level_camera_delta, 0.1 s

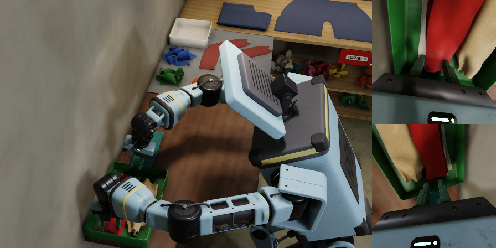R -156 1284 1203, -18 98 1, -96 -18 20, 22. L -230 1357 985, -3 100 2, 98 3 -20, 45. Base. Camera 1387, 2 67 75, 100 -3 0

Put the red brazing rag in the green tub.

R500500500500500500500 L497500501500500500503 B500500500
